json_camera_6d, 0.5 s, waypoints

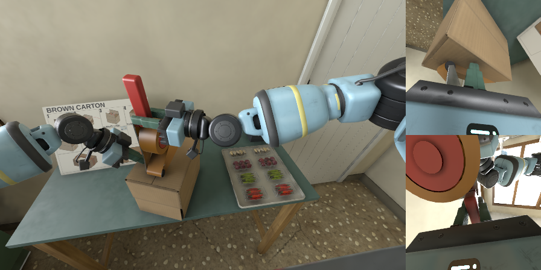R -151 -46 405, -97 -16 18, -24 69 -68, 22. L -199 80 551, 55 47 69, -36 -61 70, 0. Base. Head -9 40. Camera 620, 0 -77 -64
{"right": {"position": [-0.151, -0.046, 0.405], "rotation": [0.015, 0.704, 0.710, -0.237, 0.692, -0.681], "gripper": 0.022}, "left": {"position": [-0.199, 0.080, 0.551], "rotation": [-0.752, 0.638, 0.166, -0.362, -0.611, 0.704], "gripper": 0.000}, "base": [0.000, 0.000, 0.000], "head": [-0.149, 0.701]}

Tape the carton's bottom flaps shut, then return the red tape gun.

{"right": {"position": [-0.171, 0.003, 0.349], "rotation": [0.047, 0.601, 0.798, -0.229, 0.784, -0.577], "gripper": 0.000}, "left": {"position": [-0.199, 0.086, 0.557], "rotation": [-0.757, 0.634, 0.156, -0.362, -0.607, 0.707], "gripper": 0.000}, "base": [0.000, 0.000, 0.000], "head": [-0.148, 0.701]}
